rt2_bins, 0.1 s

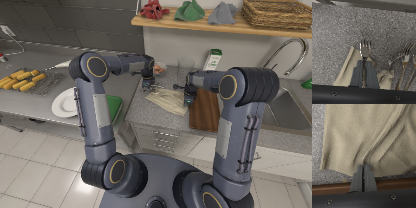R 519 -89 22, 0 0 -100, 100 0 0, 2. L 566 172 55, 1 0 -100, 100 2 1, 5. Base. Head 11 54. Camera 46 15 635, 58 12 -81, 20 -98 0

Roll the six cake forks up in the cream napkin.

0 128 128 128 128 128 128 255 121 129 126 128 128 128 249 128 128 128 128 128
